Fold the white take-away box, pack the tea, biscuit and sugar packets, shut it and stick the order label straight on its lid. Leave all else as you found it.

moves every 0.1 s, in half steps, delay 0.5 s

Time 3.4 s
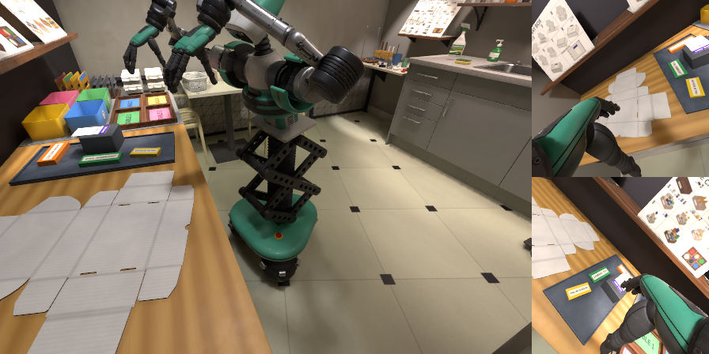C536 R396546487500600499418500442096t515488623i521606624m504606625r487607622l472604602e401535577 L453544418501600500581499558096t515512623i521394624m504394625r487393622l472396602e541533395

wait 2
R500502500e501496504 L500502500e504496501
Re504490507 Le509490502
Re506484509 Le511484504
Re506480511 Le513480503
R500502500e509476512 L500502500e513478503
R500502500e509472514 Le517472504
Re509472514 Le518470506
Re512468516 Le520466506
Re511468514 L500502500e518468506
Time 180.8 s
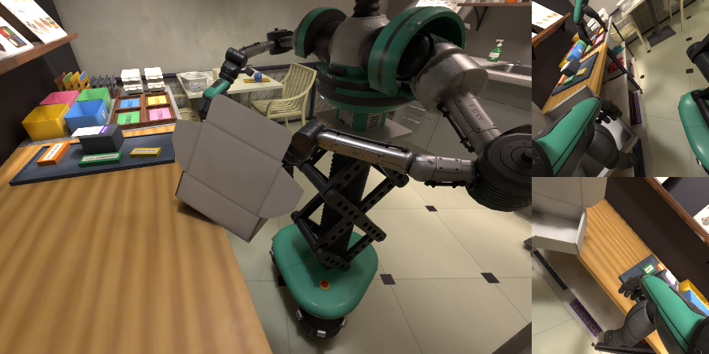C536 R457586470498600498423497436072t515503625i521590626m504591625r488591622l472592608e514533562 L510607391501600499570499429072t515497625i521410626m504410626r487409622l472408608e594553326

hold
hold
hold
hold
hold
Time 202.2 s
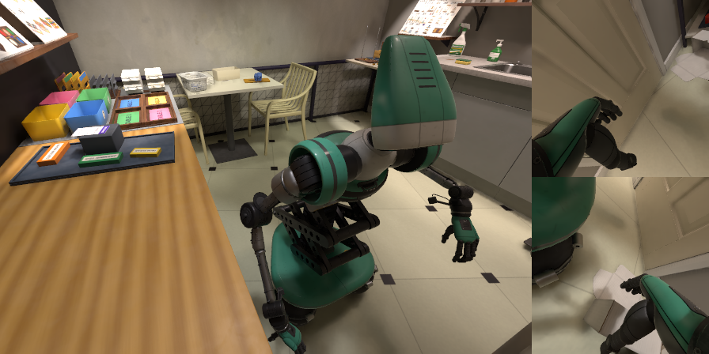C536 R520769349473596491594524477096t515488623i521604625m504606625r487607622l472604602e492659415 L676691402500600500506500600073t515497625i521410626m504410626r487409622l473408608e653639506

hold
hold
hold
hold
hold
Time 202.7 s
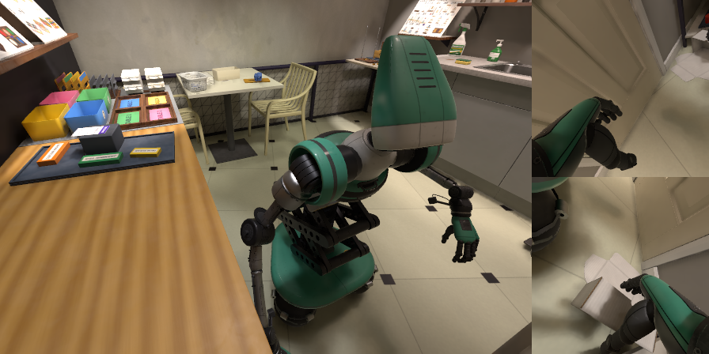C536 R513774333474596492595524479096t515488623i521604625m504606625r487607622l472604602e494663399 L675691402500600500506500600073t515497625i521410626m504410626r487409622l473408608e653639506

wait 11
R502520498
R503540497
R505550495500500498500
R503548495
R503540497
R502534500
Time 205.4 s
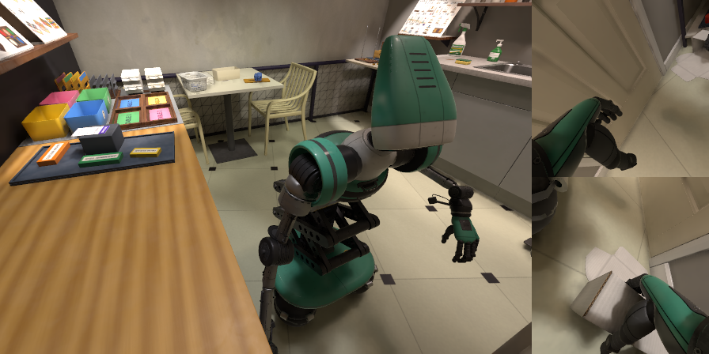C536 R513791332474596491595524479096t515488623i521603625m504606625r487607622l472604602e510669383 L675691402500600500506500600073t515497625i521410626m504410626r487409622l473408608e653639506

Rt500512501i500494500m500493500r500493500l500495503
Rt500515501i500490500m500488500r500488500l500492504
Rt500499500i500490500m500488500r500489499l500492504
Ri500490500m500488500r500489500l501492504
Ri500489500m500488500r500489500l500503498
Rt500501500i500496500m500493500r500493500l500502499
Rt500509502i500503500m500503500r500498500l500494502
Rt501518502i500498500m500501500r500498500l500490504
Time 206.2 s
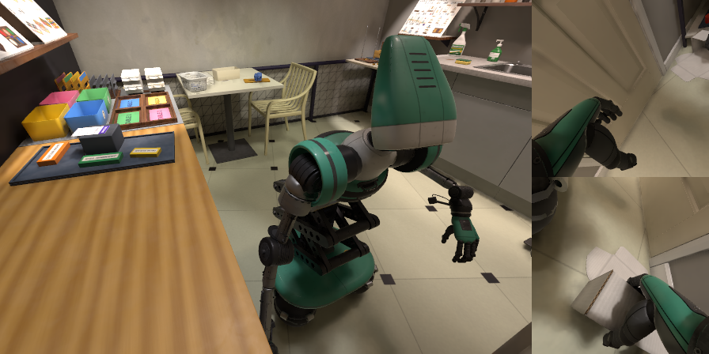C536 R513791332474596491595524479080t515500625i521594626m504597625r487597622l472598606e510669383 L675691402500600500506500600073t515497625i521410626m504410626r487409622l473408608e653639506

Rt501522501i500493499m500498499r500497500
hold
Rt500517500i500495500m500496500r500497500
Rt499514500l501492502
Rm500498500
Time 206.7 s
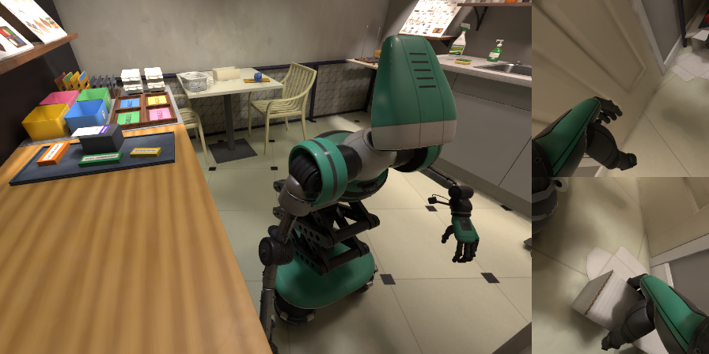C536 R513791332474596491595524479077t515495625i521587626m504587626r487586622l472594607e510669383 L675691402500600500506500600073t515497625i521410626m504410626r487409622l473408608e653639506

hold
Rt499515501i500495500
R504490501t499518500i500494500m500499500l501493502
R511478506
R517462513500502500500t498518500l501494502
R523450520t497518500
R526442525t496518500
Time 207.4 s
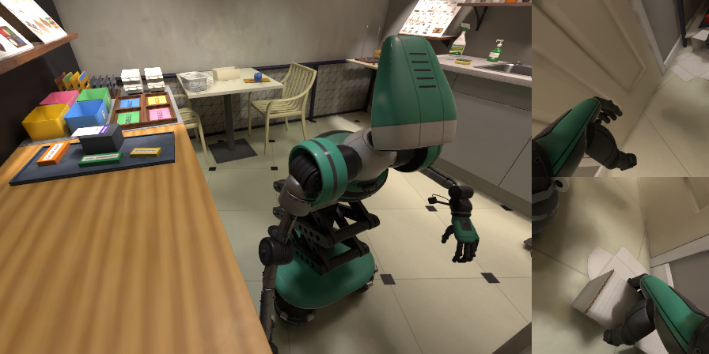C536 R513791332474596491595524480063t516504625i521581625m504582625r488581622l472592608e510669383 L675691402500600500506500600073t515497625i521410626m504410626r487409622l473408608e653639506

R529438529l501495501
R529436529e466478560
R529438529
R531438528
R528438525l501494502
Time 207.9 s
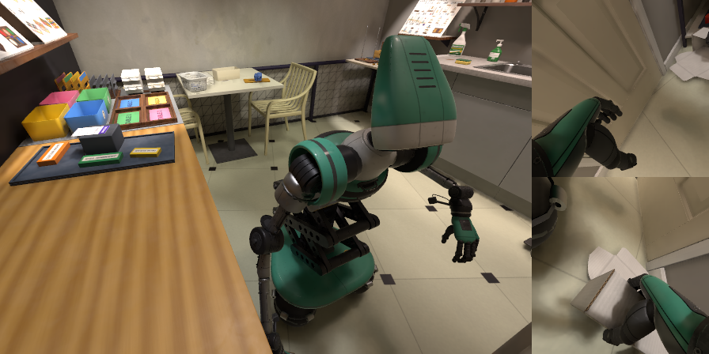C536 R517782335474596492595524479062t517504625i521580625m504581625r488581622l472591608e502667394 L675691402500600500506500600073t515497625i521410626m504410626r487409622l473408608e653639506

R520458516
R508484507
hold
hold
R500498500t496518500l502495501 L500498500
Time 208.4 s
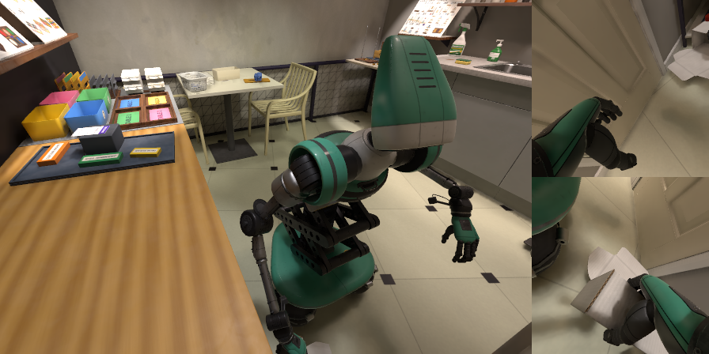C536 R525766343474596492595524479061t516504625i521580625m504581625r488581622l472591608e493661409 L675691402500600500506500600073t515497625i521410626m504410626r487409622l473408608e653639506

R500494500 L500494500
R502486498498500498500e491484496 L500484500e507486503
R501474496e487470488 L500474500498500500500e509472504
R501464496l501494502e487456486 L502464500e507464505
R502458498e489450488 L500458500e507460503
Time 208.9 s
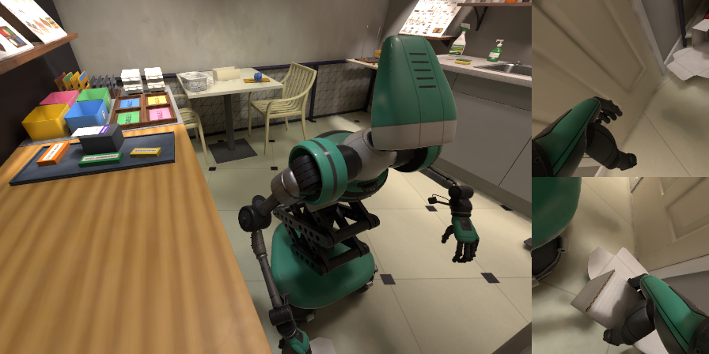C536 R527762344474596492595524479062t517504625i521580625m504581625r488581622l472591608e491659413 L675691402500600500506500600073t515497625i521410626m504410626r487409622l473408608e653639506

R502450498498500500500e488446490 L500450500e509456502
R500444500e484442493 L500444500500500498500e509452504
R500446502e489446494 L500448500e509454504
R500452500e495450495 L500454500e507456503
R500458500e499452494 L500458500e507456503
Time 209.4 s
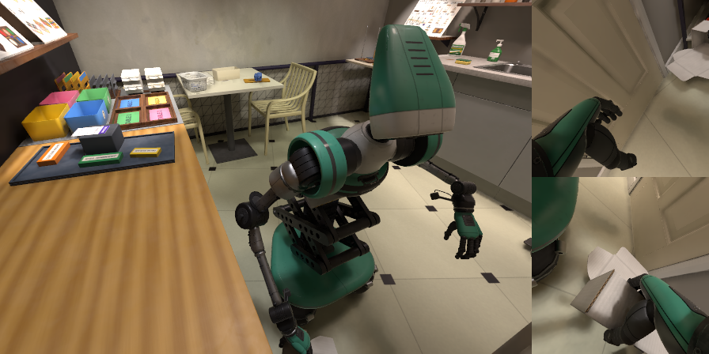C536 R527756343475596491595523479062t516504625i521580625m504581625r488581622l472592608e489654411 L676684402500600499506501600073t515497625i521410626m504410626r487409622l473408608e655634506

R500458500e499452494 L500456500e507454503
R500456500e499452496 L500454500e507454503
R500458500e499454496 L500458500e504456501
R500460500e502454498 L500462500e502458502
R498458502e500454498 L500460500e502456502
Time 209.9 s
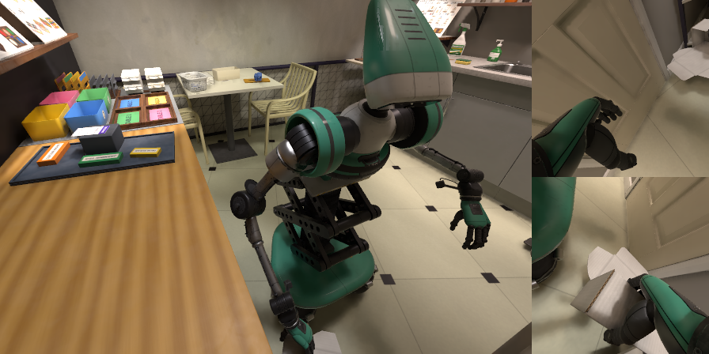C536 R528742343474596490595523479062t516504625i521580625m504581625r488581622l472592608e486640409 L676671402501600499506501600073t515497625i521410626m504410626r487409622l473408608e657622507

R500454500e498452498 L500454500e505454503
R500456502e500454498 L500456502e504456501
R500460500e503456497 L500460502e502458502
R500460502e502456500 L500460500e504456501
R498460502e502456500 L500460500e504456501
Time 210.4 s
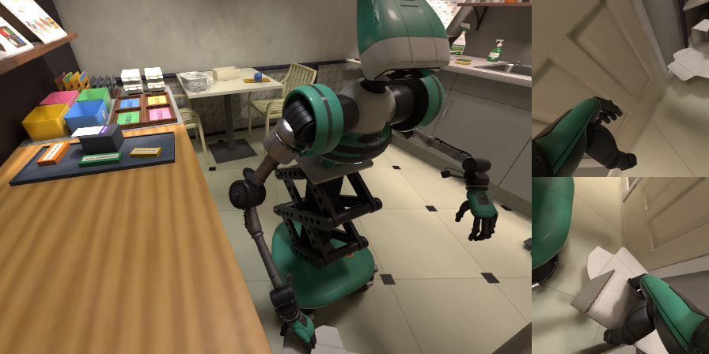C536 R527731343475596490595523479062t516504625i521580625m504581625r488581622l472592608e486628408 L676660402501600499506501600073t515497625i521410626m504410626r487409622l473408608e658611508

R498458502e502456500 L500460500e504456501
R500458500t496518500i501495500l501494502e502456498 L498460500500500502500e504456501
R500458500e502456498 L500458500e504458501
R498458502e502456500 L500458502e502458502
R500458502e502456500 L500458500e502456502
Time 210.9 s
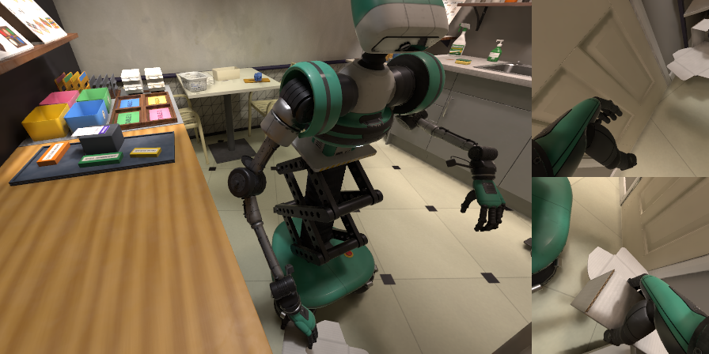C536 R527720343475596490595523479062t516504625i521580625m504581625r488581622l472592608e486616407 L676648402501600499506501600073t515497625i521410626m504410626r487409622l473408608e660599508

R500458502e502456498 L500458500e504454501
R498460502e502456498 L500462500e504454501
R497460503502500500500e503456497 L500462500e504454501
R498464502l501494502e507458496 L498466502e504454501
R500472502e511462496 L500472502502500500500e504458499
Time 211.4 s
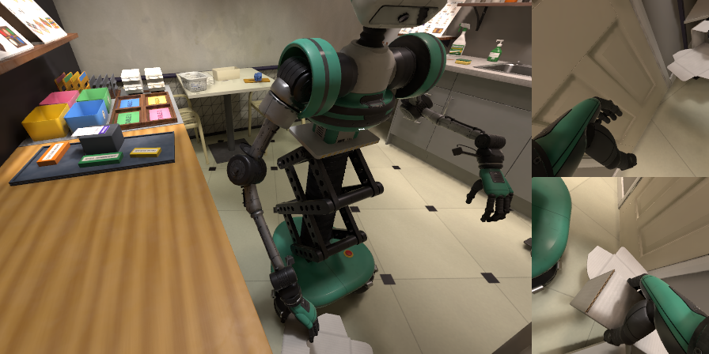C536 R527709344475596490595523479061t516504625i521580625m504581625r488581622l472593608e487604407 L676638402500600499506501600073t515497625i521410626m504410626r487409622l473408608e661588508

R500480502e507474496 L500482502e504470499
R498490502500500502500e502486498 L500490500e506482501
L498498500
hold
hold
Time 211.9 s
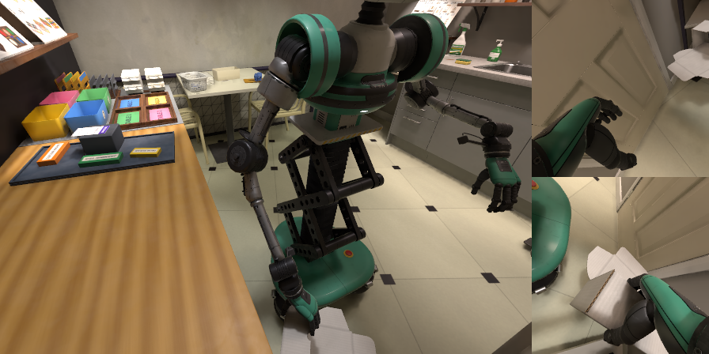C536 R527700344475596491595523479061t516504625i521580625m504581625r488581622l472593608e488592406 L676628402500600499507501600073t515497625i521410626m504410626r487409622l473408608e662576508

hold
L471482498500510500500
L442468496500520500500
L427462495500524500500
L427462495500522502500
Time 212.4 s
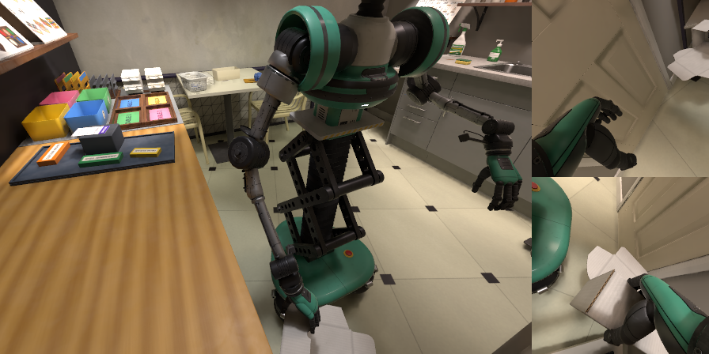C536 R527698345474596492595524479061t516504625i521580625m504581625r488581622l472593608e489589406 L676627402500600500506500600073t515497625i521410626m504410626r487409622l473408608e663571508

L427462495500524502500
L429462495500524502500
L429462495500524500500
L429462495500524500500
Rl502494502 L427464495498524502500
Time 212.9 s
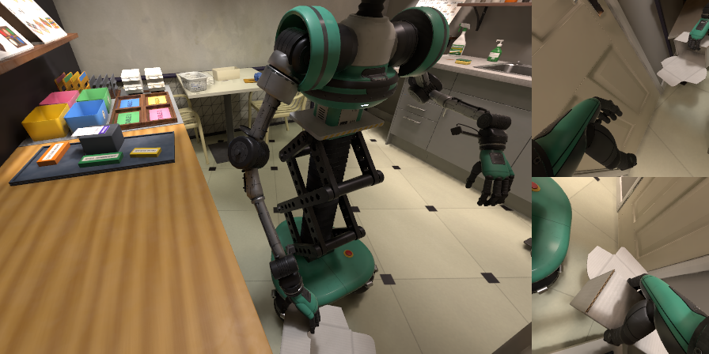C536 R527698344474596492595524479061t516504625i521580625m504581625r488581622l472593608e489589406 L664621402501600500520500598073t515497625i521410626m504410626r487409622l473408608e664570509

L434466496498522502500
L458478497500514502500
Ri500496500l501500500 L485490499
hold
hold
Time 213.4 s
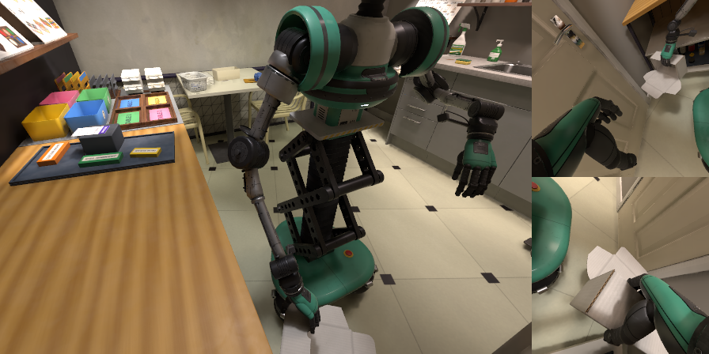C536 R527698344474596492595524479061t516504625i521580625m504581625r488581622l472593608e489589406 L645611401501600500540500591073t515497625i521410626m504410626r487409622l473408608e668569505

hold
Rt498516500l501498501
B499503499
B498511495
B496522489
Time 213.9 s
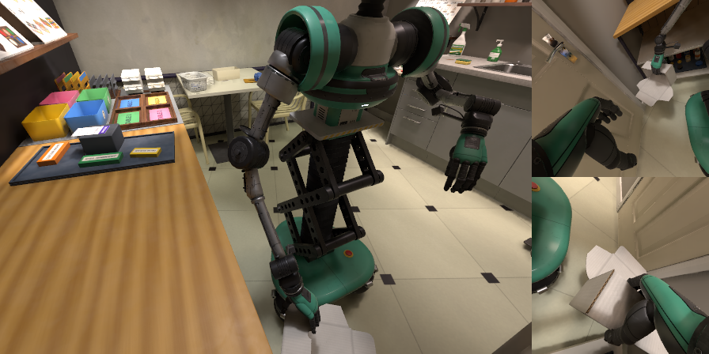C536 R527698344474596492595524479061t515504625i521580625m504581625r488581622l472597606e489589406 L638608400499600500548500588073t515497625i521410626m504410626r487409622l473408608e669570502

L505500503 B495532484
B493540480
Rt499516500l499497501 B492545477
B492547476
B493544478
Rl500496502 B494538481
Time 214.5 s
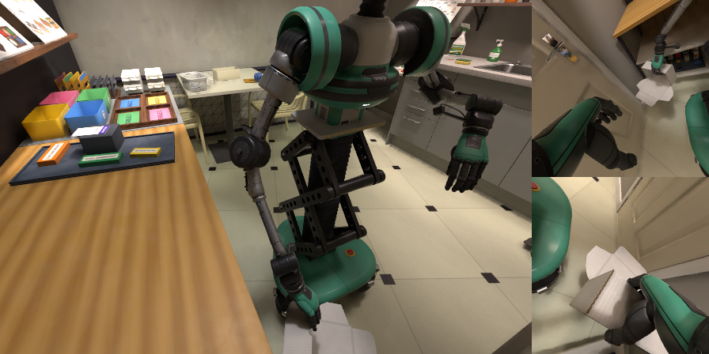C536 R528699346474596492595524478061t514505625i521580625m504581625r488581622l473598606e492589410 L639607401500600500549500587073t515497625i521410626m504410626r487409622l473408608e674570503

B495529485
B496519490
B498508494
L494498499500500498500 B500504492
B502506483
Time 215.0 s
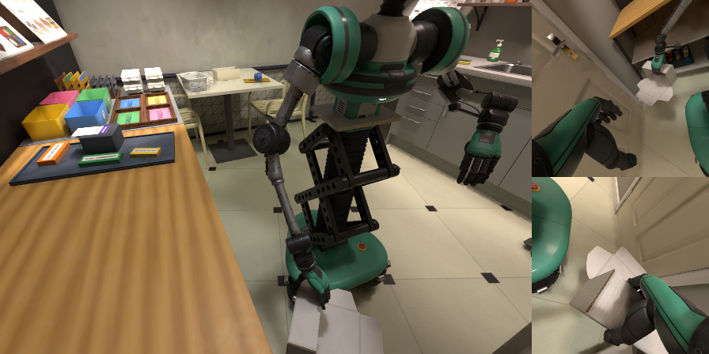C536 R539698364473596494592524470061t516504625i521580625m504581625r488581622l472597606e507589429 L655607410499600500556500583073t515497625i521410626m504410626r487409622l473408608e696570507

B503511471
B503514459
L506500501 B504518449
B505521440
B506523433
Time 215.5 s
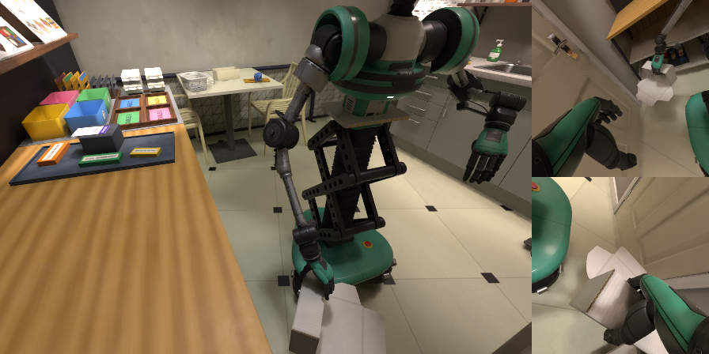C536 R543698371473596495591524466061t516504625i521580625m504581625r488581622l471596606e513589437 L660607412499600500559500581073t515497625i521410626m504410626r487409622l473408608e705570508

Rl502497501 B507525426
B508527422
B507528419
Rl500498501 B507529419
B507529419
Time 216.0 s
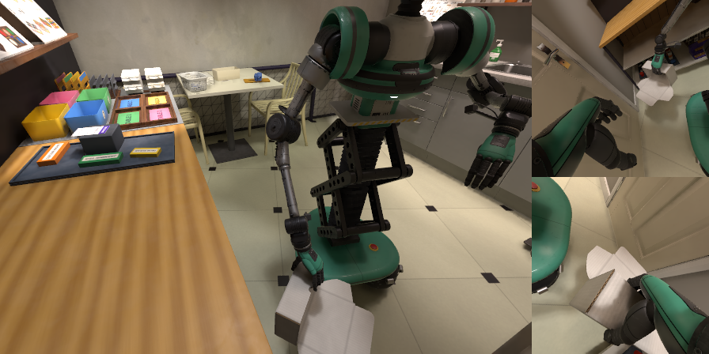C536 R536698381473596499585524452061t516504625i521580625m504581625r488581622l471596606e517589451 L658607403500600500571500570073t515497625i521410626m504410626r487409622l473408608e717570491

B507527422
B507525427
B506524433
B505521440
B504518449
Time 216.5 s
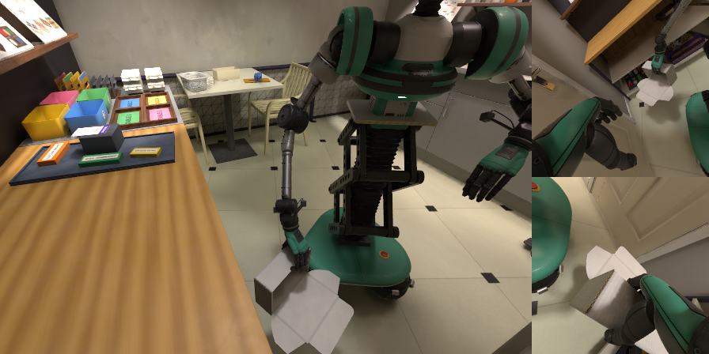C536 R527698402474596507568524431061t515505625i521581625m504581625r488581622l473597606e528589474 L650607389500600500588500547073t515497625i521410626m504410626r487409622l473408608e732570456

B504514460
Rt500515500l500496502 B503510471
B501506482
hold
hold
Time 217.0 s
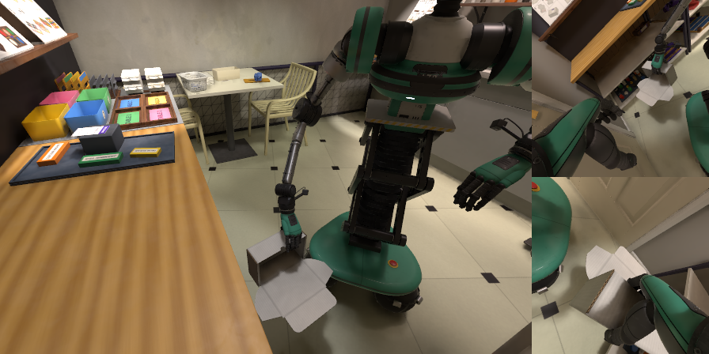C536 R524698423476596514548524416061t515505625i521581625m504581625r488581622l472598606e544589492 L640608378500600500597500523073t515497625i521410626m504410626r487409622l473408608e736570423

hold
hold
hold
hold
Rt498516500l500495502
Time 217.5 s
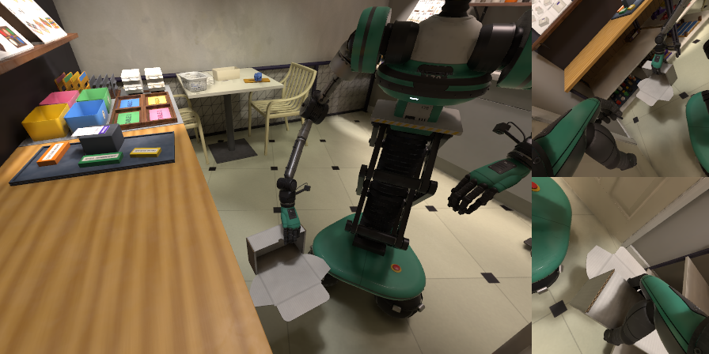C536 R524698430478596516540524411061t516505625i521581625m504581625r488581622l472597606e551589498 L635608375500600500599500514073t515497625i521410626m504410626r487409622l473408608e735570410

hold
hold
R512488510490512500500i500495500l501497501
R527478521478524501500
R533474528473530500500
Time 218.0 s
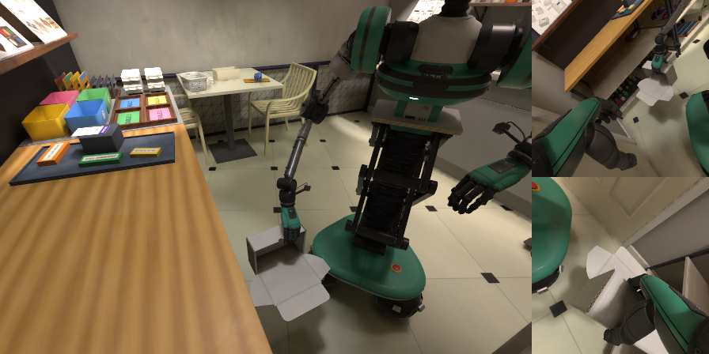C536 R524698431478596516540524411061t516505625i521581625m504581625r488581622l472597606e551589498 L635608375500600500599500514073t515497625i521410626m504410626r487409622l473408608e735570410

R532472526471530500500l501489504
R532472524471530500500
R532474524474530501500l500498501
R532474524474530501500t496517500l501497501
R530472524474528501500t495517500
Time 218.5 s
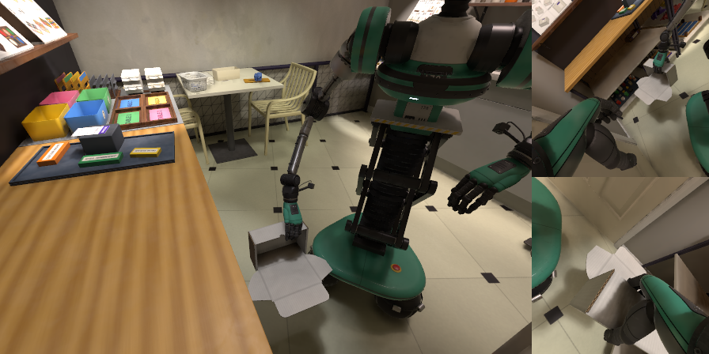C536 R528695433479597509530515406061t516505625i521581625m504581625r488581622l472596607e553588504 L635608375500600500599500514073t515497625i521410626m504410626r487409622l473408608e735570410

R528470525474528501500l501496501
R523468522472528502500
R520464518472526502500l501498501
R517460515470524504500l501490503
R513456512471524506500
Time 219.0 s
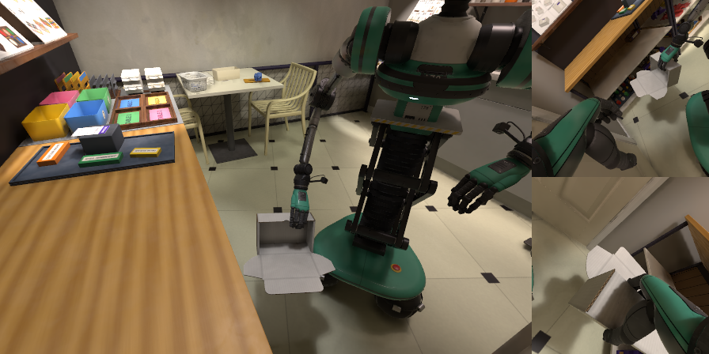C536 R535689438479598492506493400061t517504625i521580625m504581625r488581622l472595607e562583521 L635608375500600500599500514073t515497625i521410626m504410626r487409622l473408608e735570410

R508452507471522506500l500498501
R501446504469520509500l501494502
R496442501470518511500
R489436496468518513500l501497501
R482430492468516515500l501493502e506492509
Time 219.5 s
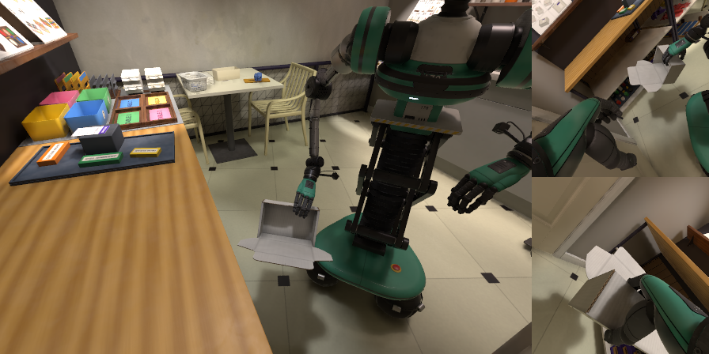C536 R541678443473592472480466408061t516504625i521580625m504581625r488581622l472593608e559575529 L635607375500600500599500514073t515497625i521410626m504410626r487409622l473408608e735570410

R475424487466514515500e499492506
R468418484467512517500e499494504
R463414481467512519500e501498504
R459414478468512521500
R459414478468512521500
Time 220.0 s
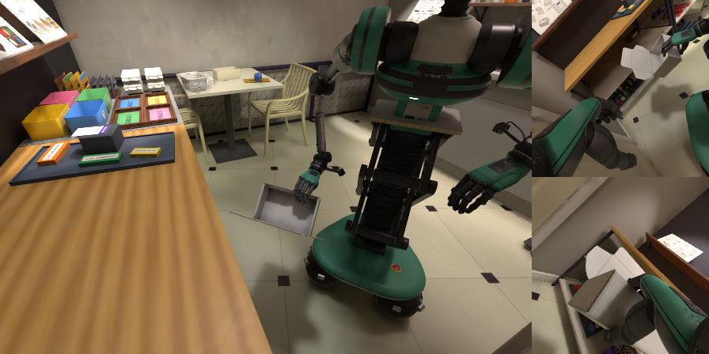C536 R539663443459579454469441426061t516504625i521580625m504581625r488581622l472594607e563572534 L635607375500600500599500514073t515497625i521410626m504410626r487409622l473408608e735570410

R461412478466512522500
R461412478466512522500
R460412476466512522500e495512487
R458414474468512521500
R458418474471512518500
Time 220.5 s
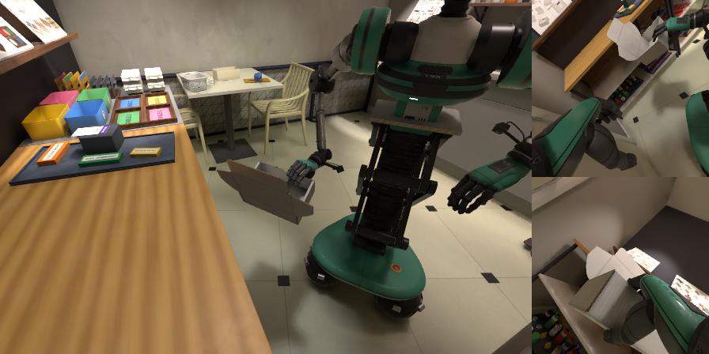C536 R530640438442555440473418450061t516504625i521580625m504581625r488581622l472592608e563570536 L635608375500600500599500514073t515497625i521410626m504410626r487409622l473408608e735570410

R458426468475514516500
R459432462476514513500
R457444454482516510500
R456452448487518507500
R455464442493520504500e501540447
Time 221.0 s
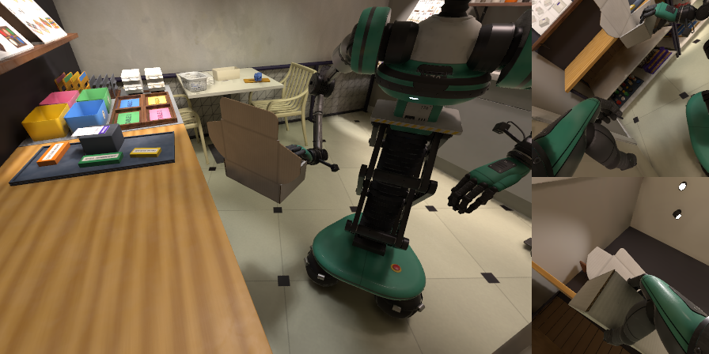C536 R518616432428524435486403479062t516504625i521580625m504581625r488581622l472592608e563573533 L635607375500600500599500514073t515497625i521410626m504410626r487409622l473408608e735570410

R454472436498522498500e501540438
R454482428503522493500
R455490424506524491500
R454496420510524488500
R453498416510524488500
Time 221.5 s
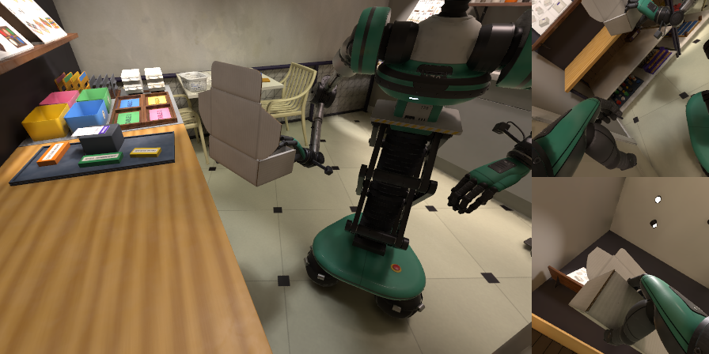C536 R507599421417507444493400497061t516504625i521580625m504581625r488581622l472592608e564581524 L635607375500600500599500514073t515497625i521410626m504410626r487409622l473408608e735570410

R453500416512524487500e507526390
R457500421512522487500e502516393
R473500451506514491500e502506430
R492500481t496517500e500502473
hold
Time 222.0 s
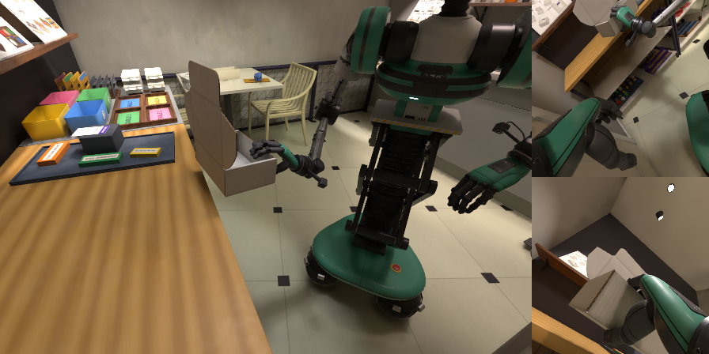C536 R494596403408516463485401495062t516504625i521580625m504581625r488581622l472592608e566593504 L635607375500600500599500514073t515497625i521410626m504410626r487409622l473408608e735570410

hold
hold
hold
R475512489502500502500
R450524478
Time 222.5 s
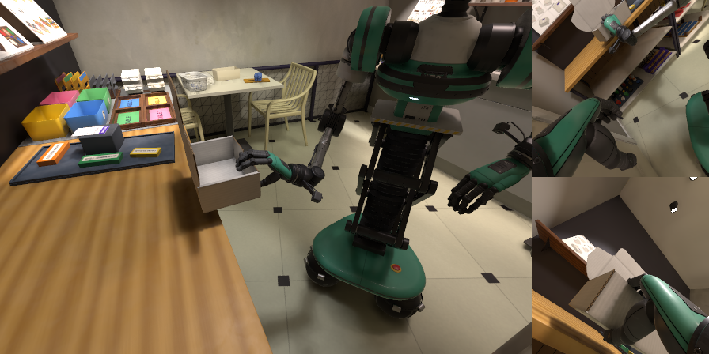C536 R486597390406524477477403493061t516504625i521580625m504581625r488581622l472592608e567596483 L635608375500600500599500514073t515497625i521410626m504410626r487409622l473408608e735570410

R437528473500500502500
R441528474
R455526479
R472524485
R487522495
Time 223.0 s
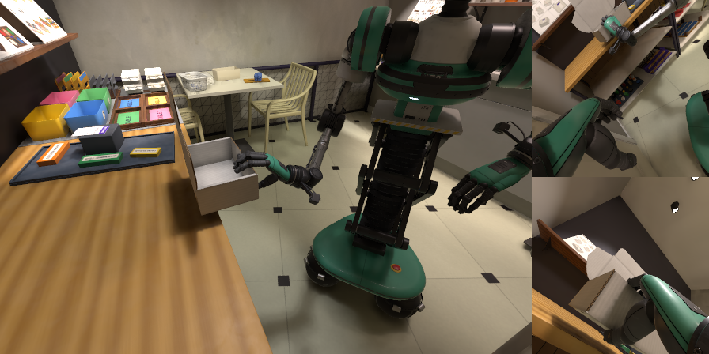C536 R483599389406524477477403492061t516504625i521580625m504581625r488581622l472592608e566596482 L635607375500600500599500514073t515497625i521410626m504410626r487409622l473408608e735570410

R494520499
R498512500
hold
R502500500
hold
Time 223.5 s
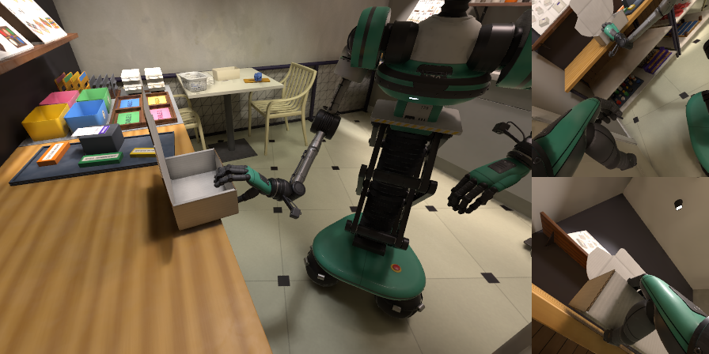C536 R471606383406524477478403492062t516504625i521580625m504581625r488581622l472592608e558593470 L635607375500600500599500514073t515497625i521410626m504410626r487409622l473408608e735570410

Rt496513500i501497500l500497501
Rt499504500i500499500l500499500
Rt500499500i500501500r500501500l500501500
Rt500499500i500501500m500502500r500502500l501499501
Rt499499500i500502500m500503500r500503500l500501500
